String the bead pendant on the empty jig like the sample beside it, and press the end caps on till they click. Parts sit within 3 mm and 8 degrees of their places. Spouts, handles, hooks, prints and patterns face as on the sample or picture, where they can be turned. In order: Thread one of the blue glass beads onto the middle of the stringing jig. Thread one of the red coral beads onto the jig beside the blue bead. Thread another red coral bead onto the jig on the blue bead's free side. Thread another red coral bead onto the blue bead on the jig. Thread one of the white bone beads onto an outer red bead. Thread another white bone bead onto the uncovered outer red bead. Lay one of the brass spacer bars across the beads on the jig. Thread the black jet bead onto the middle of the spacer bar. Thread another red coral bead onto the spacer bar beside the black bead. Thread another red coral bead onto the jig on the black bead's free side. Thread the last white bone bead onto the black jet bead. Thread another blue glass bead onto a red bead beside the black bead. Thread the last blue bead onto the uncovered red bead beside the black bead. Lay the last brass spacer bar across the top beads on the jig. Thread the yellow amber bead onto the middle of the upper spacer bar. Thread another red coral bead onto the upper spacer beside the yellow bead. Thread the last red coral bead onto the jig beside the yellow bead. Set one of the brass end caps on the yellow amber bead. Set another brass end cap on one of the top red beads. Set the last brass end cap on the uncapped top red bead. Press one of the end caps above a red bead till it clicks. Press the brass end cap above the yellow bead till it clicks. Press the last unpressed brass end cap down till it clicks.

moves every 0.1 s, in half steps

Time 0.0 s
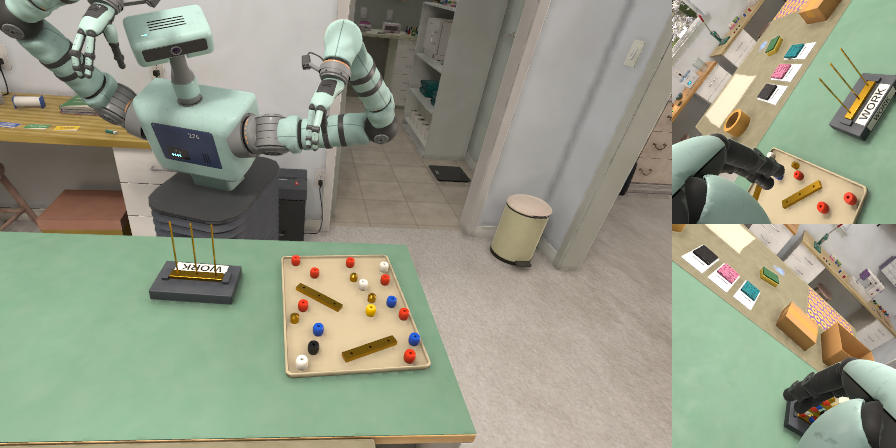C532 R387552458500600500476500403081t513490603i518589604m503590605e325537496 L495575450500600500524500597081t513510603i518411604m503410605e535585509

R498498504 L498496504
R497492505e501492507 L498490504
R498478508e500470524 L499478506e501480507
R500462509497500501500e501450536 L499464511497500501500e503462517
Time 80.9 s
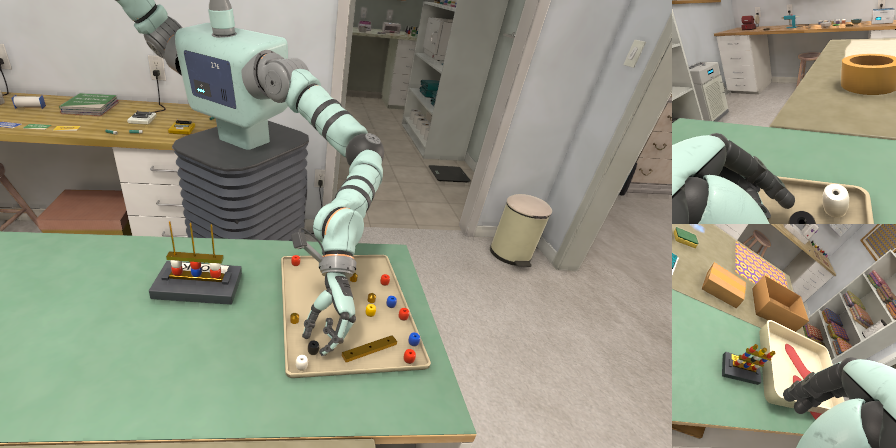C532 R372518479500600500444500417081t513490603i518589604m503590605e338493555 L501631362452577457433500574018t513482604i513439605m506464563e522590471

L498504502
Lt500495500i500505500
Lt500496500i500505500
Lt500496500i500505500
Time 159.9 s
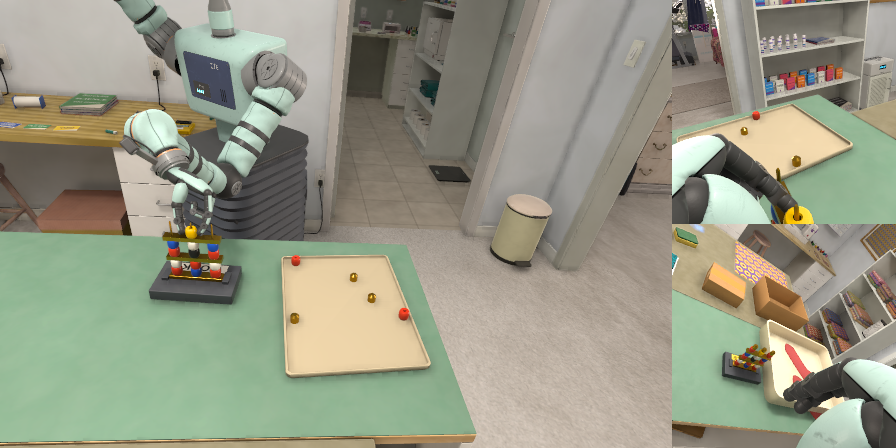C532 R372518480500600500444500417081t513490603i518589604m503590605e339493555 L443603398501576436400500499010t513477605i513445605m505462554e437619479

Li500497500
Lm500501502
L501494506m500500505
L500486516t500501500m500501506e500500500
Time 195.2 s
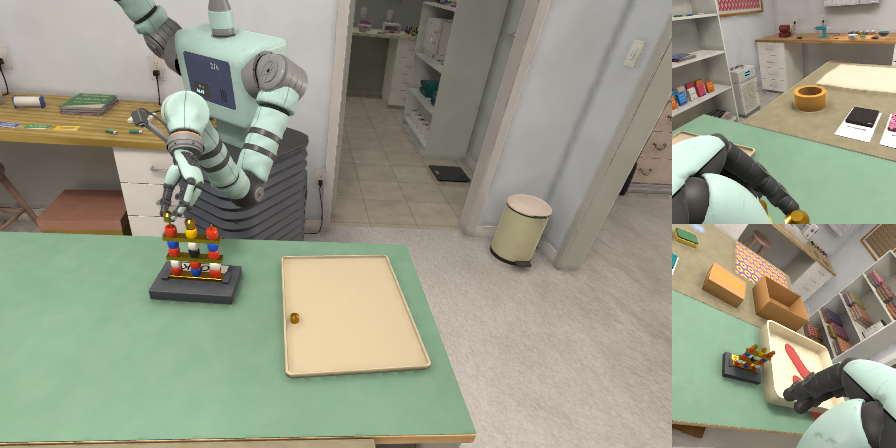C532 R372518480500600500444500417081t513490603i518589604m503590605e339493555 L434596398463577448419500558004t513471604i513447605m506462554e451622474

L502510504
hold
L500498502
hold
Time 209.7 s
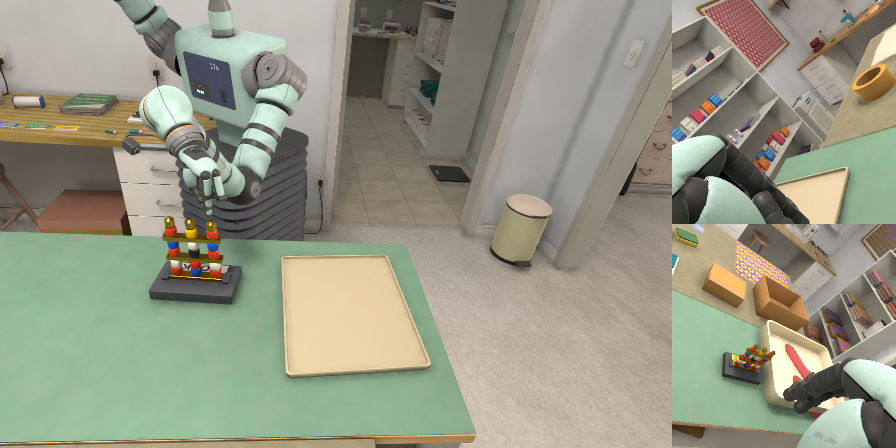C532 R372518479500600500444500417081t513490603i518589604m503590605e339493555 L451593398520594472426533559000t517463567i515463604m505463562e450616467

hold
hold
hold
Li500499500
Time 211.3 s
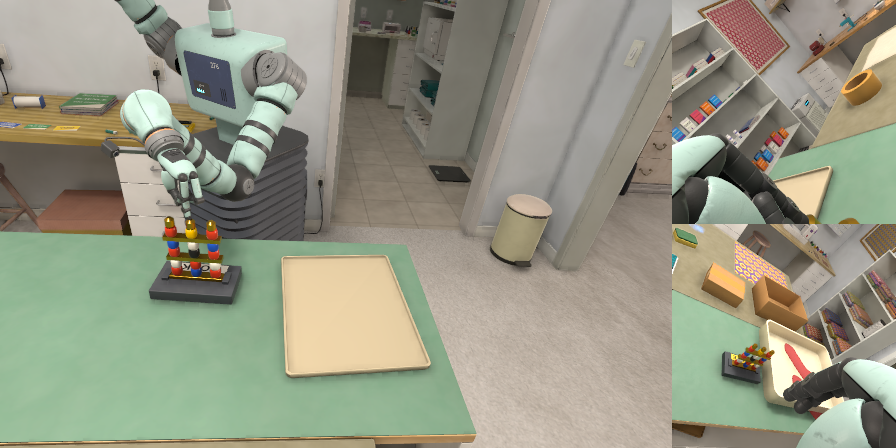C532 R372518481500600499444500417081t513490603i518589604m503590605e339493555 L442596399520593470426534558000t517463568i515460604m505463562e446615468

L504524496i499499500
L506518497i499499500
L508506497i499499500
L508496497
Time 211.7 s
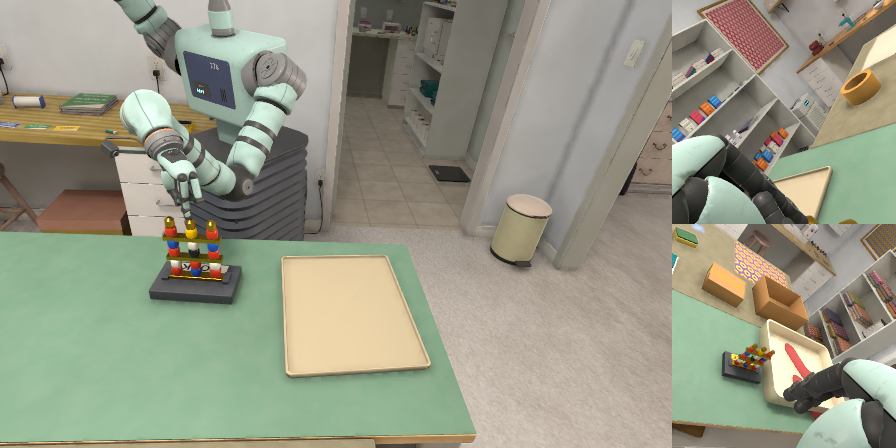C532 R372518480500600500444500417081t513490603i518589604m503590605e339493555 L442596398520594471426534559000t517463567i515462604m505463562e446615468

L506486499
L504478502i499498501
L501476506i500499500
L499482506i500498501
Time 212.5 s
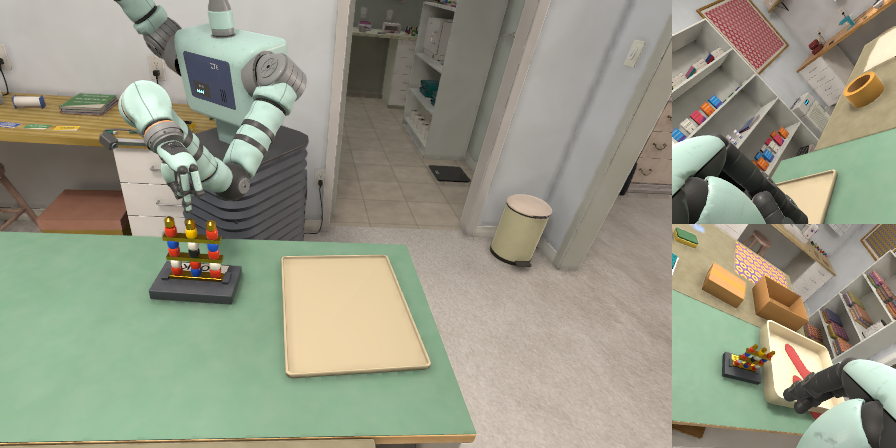C532 R372518480500600500444500417081t513490603i518589604m503590605e339493555 L442592398520594472426533559000t517463567i515459605m505463562e444613467

L484498502
L468498503
L460504502
L460514502
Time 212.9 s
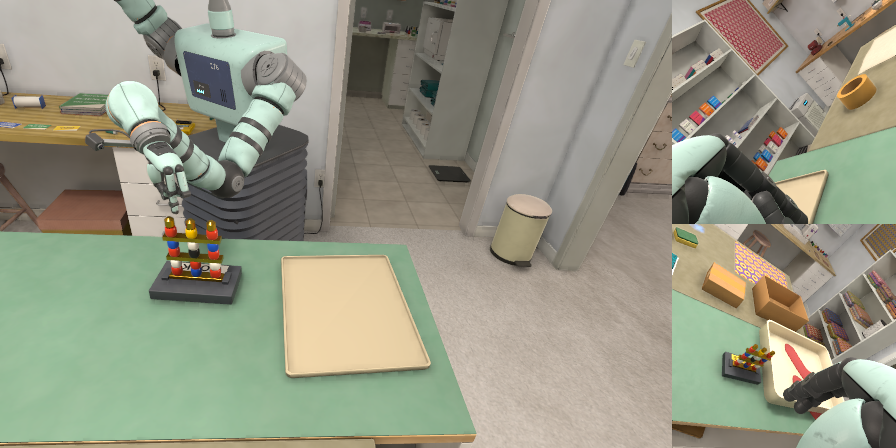C532 R372518480500600500444500417081t513490603i518589604m503590605e339493555 L435594398520594472426533559000t517463567i515459605m505463562e440612468

L476516502
L494516503
L502516504e512508501
L502518502i500502499
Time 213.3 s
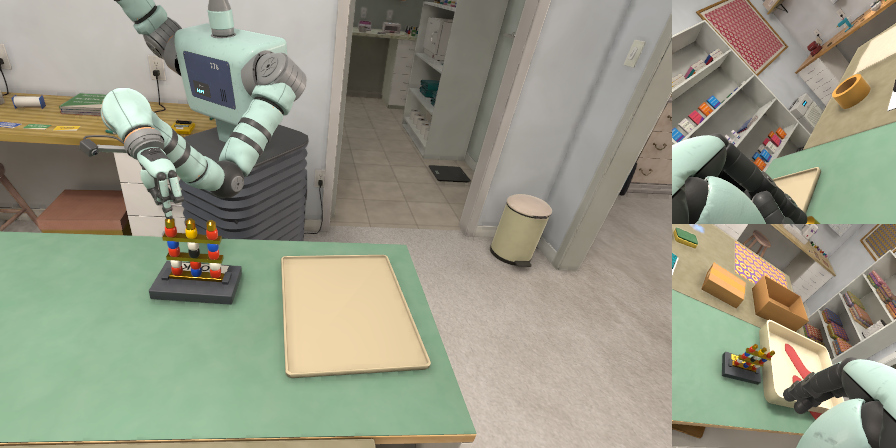C532 R372518480500600500444500417081t513490603i518589604m503590605e339493555 L433596398520594471426534558000t517463567i515457606m505463562e440613469

L502522500
L502526498
L504524496i500507498
L507520495i501510497
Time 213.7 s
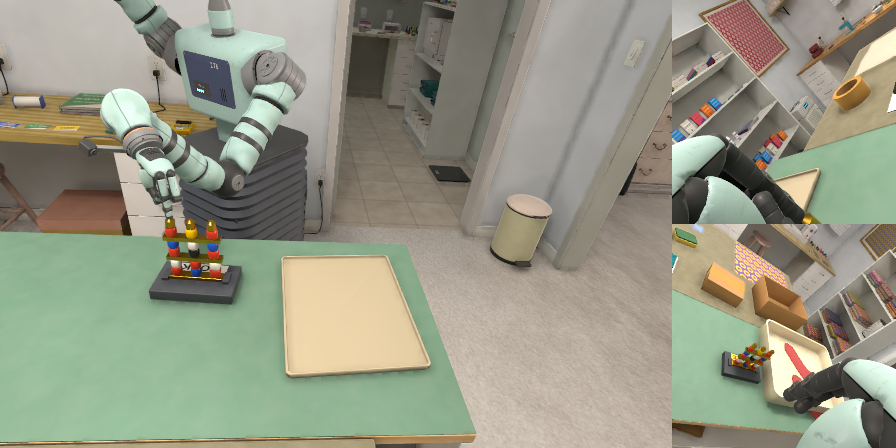C532 R372518481500600499444500417081t513490603i518589604m503590605e339493555 L432596399520593470426535558000t517463567i514453606m505463562e441613469

L509510495
L508500497
L504490498
L502480502i501506498
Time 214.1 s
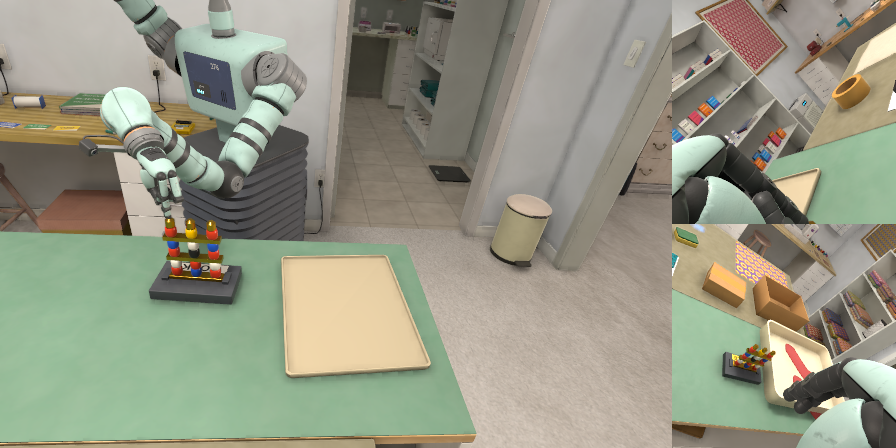C532 R372518479500600500444500417081t513490603i518589604m503590605e339493555 L433595398520594472426533559000t517463567i515462604m505463562e440613468

L500476504
L500480504i500499500
L502488504
hold
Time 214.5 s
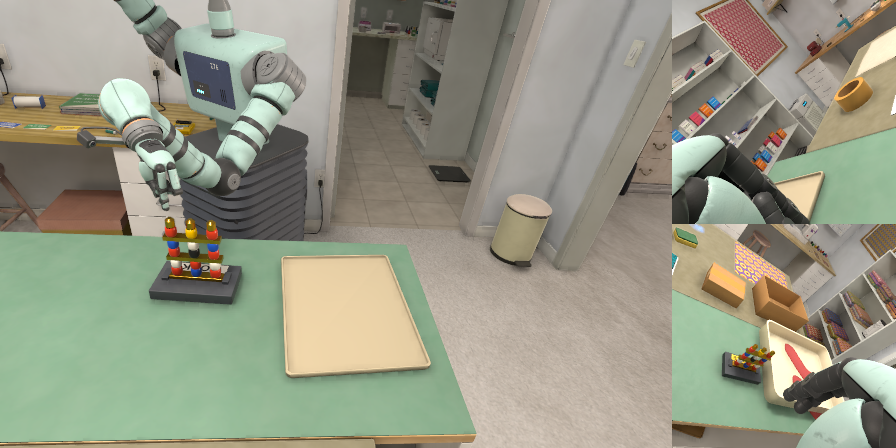C532 R372518480500600500444500417081t513490603i518589604m503590605e339493555 L433592398520594472426533559000t517463568i515463604m505463562e439611467

Li499496501
Li499497501
L500494502
L505484507i500499501
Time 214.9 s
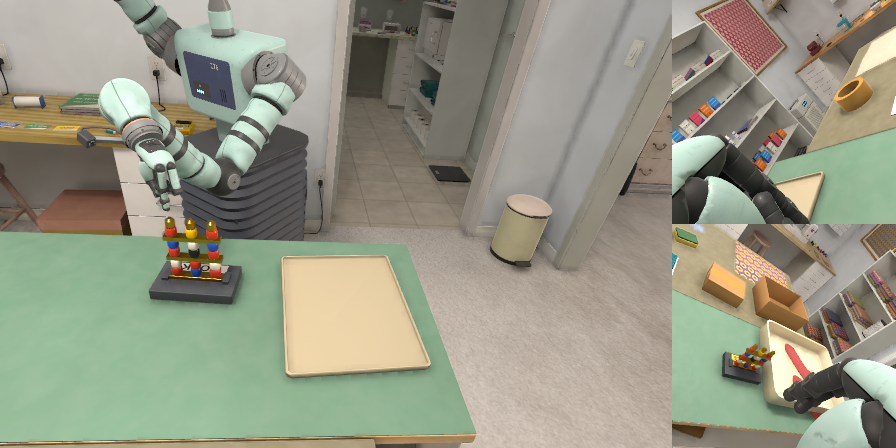C532 R372518480500600500444500417081t513490603i518589604m503590605e339493555 L433592398520594472426533559000t517463568i515461604m505463562e438611467

L513472513
L531462527i500499500
L552458542
L567464553e516512502
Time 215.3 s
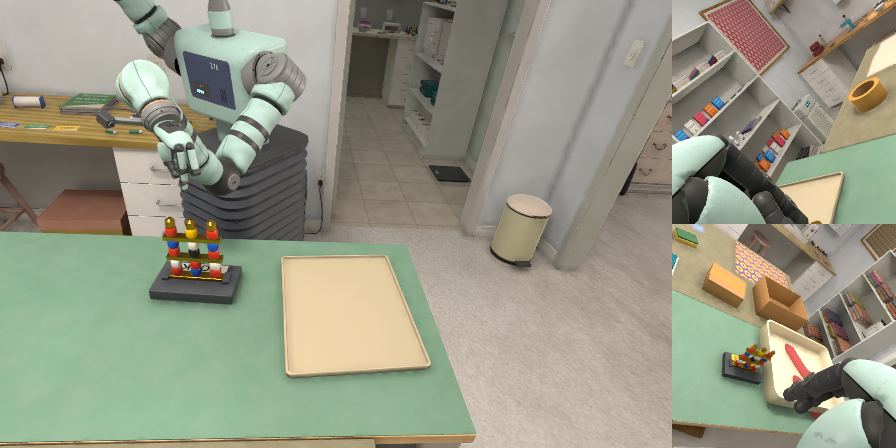C532 R372518480500600500444500417081t513490603i518589604m503590605e339493555 L442584405519594471426533559000t517463567i515461604m505463562e438611467

L572472558i500501500e517516506
L574480558e511516511
L574484558i500501500e505516515
L572488558i500499500
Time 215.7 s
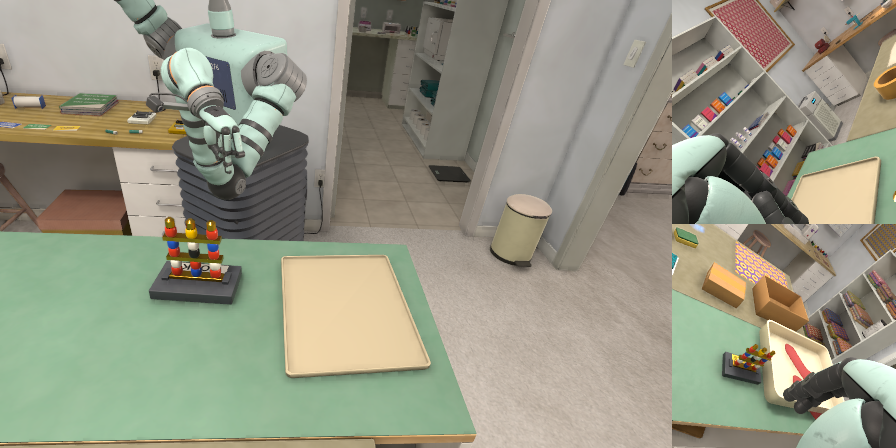C532 R372518480500600500444500417081t513490603i518589604m503590605e339493555 L458580417519594471426533559000t517463567i515461604m505463562e441614470

L567492553
L552494542e505508507
L535496528
L516498516i500499500
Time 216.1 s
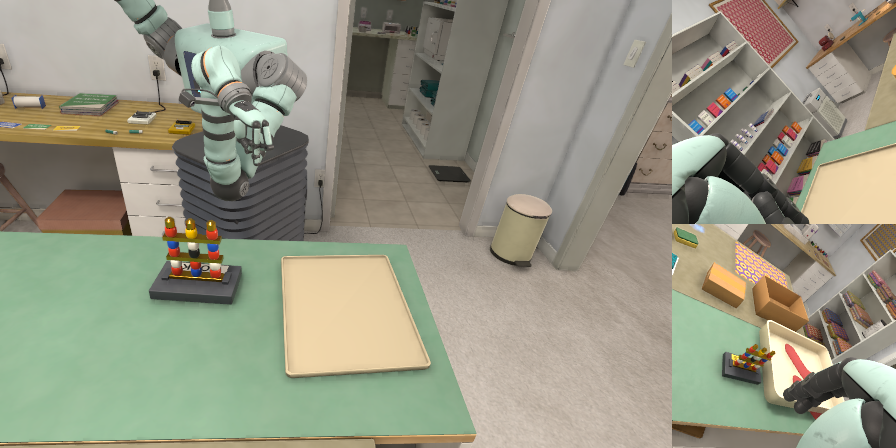C532 R372518480500600500444500417081t513490603i518589604m503590605e339493555 L468580424519594471426533559000t517463567i515462604m505463562e442616471

hold
Li500499500
L500496502i499497501
Li499498501
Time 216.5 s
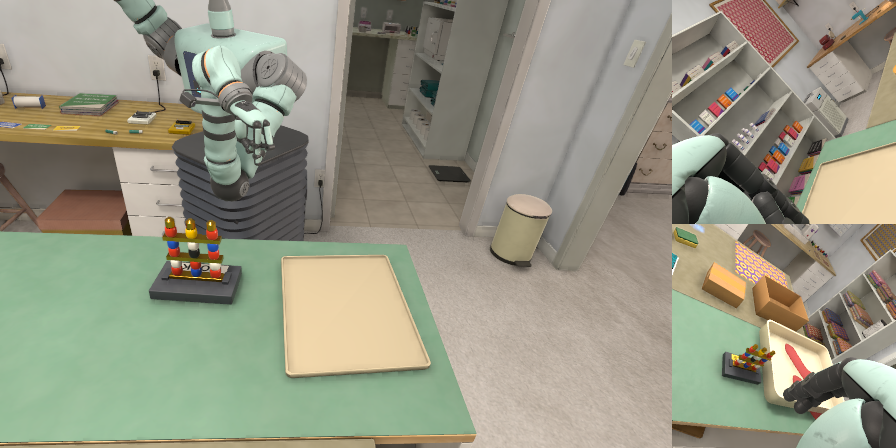C532 R372518480500600500444500417081t513490603i518589604m503590605e339493555 L468580425520594472426533559000t517463568i515462604m505463562e442616471

Lt500499507i499491503m500500504
Lt499506524i499476504m500499517
Lt497527535i501461502m499482535
Lt496542529i503462499m498454538
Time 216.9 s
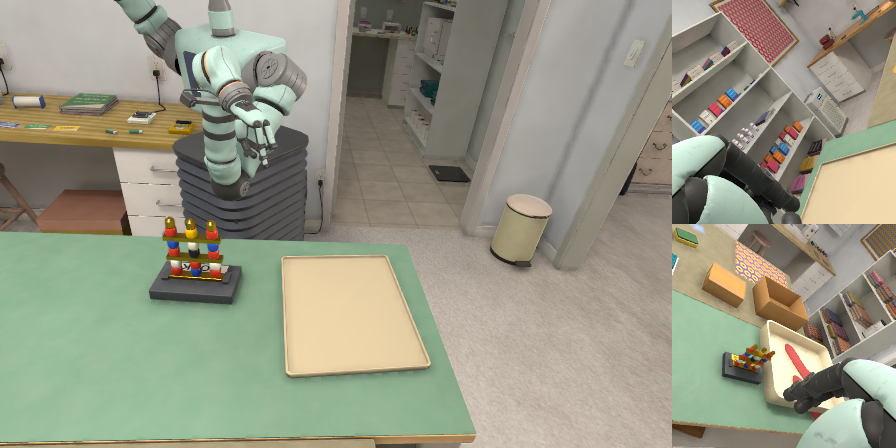C532 R372518480500600500444500417081t513490603i518589604m503590605e339493555 L468580425520594472426533559016t516475596i514436608m504457588e442616471

Lt497542514i504468496m499454526
Lt498525503m500466509
Lt499512499m500482500
Lt500505499
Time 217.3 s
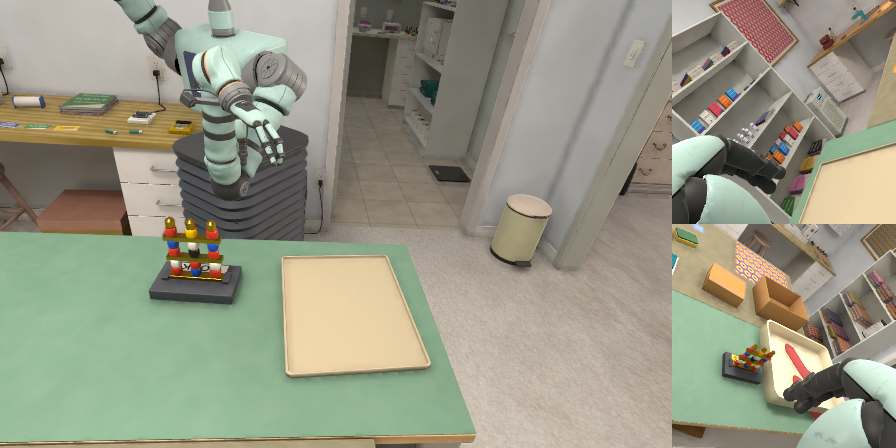C532 R372518480500600500444500417081t513490603i518589604m503590605e339493555 L468580425520594472426533559081t513509604i518412605m503413606e442616471

hold
hold
hold
hold
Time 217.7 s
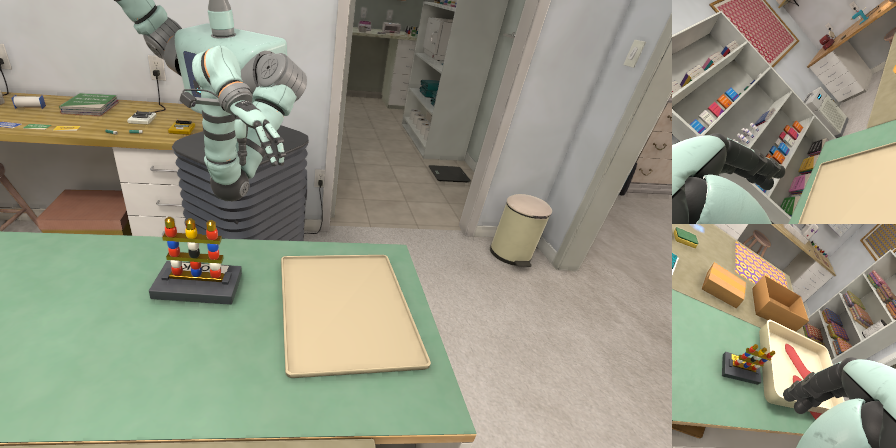C532 R372518480500600500444500417081t513490603i518589604m503590605e339493555 L468580425520594472426533559081t513511603i518412605m503410605e442616471

hold
hold
hold
hold
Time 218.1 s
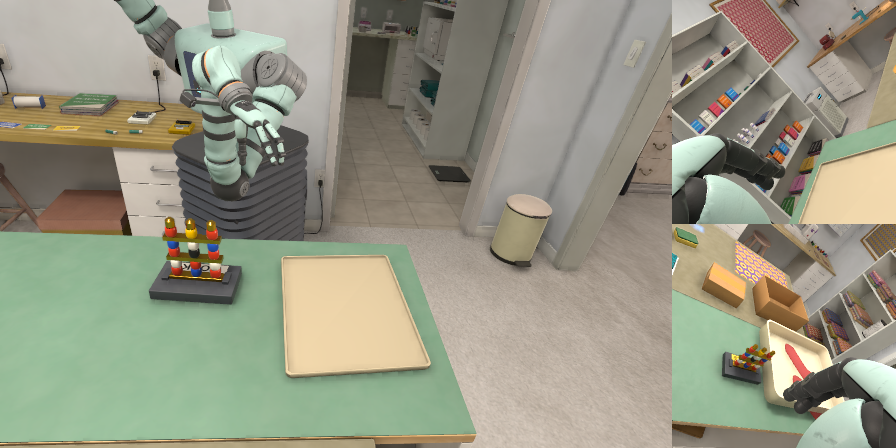C532 R372518480500600500444500417081t513490603i518589604m503590605e339493555 L468580425520594472426533559081t513511603i518412605m503410605e442616471

done
